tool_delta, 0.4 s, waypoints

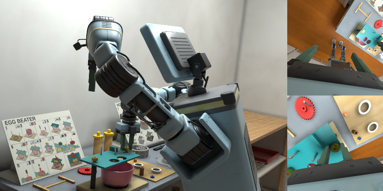R -31 562 1885, 0 100 0, 80 0 60, 34. L -140 213 1436, 0 100 0, 26 0 97, 110. Base. Camera 1544, 1 16 99, 100 -9 0

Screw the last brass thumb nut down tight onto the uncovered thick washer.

R500500500500501391500 L500500499500500500500 B500500500
